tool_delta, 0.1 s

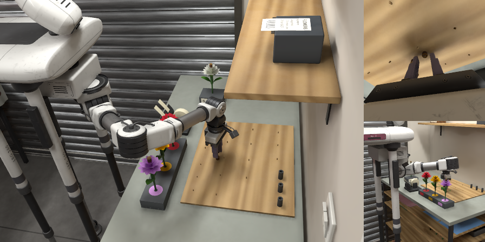R 47 950 1047, 0 100 0, -47 0 -88, 29. Base. Camera 997, -6 60 80, 99 10 0

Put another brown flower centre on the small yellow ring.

R500500501 B500500500
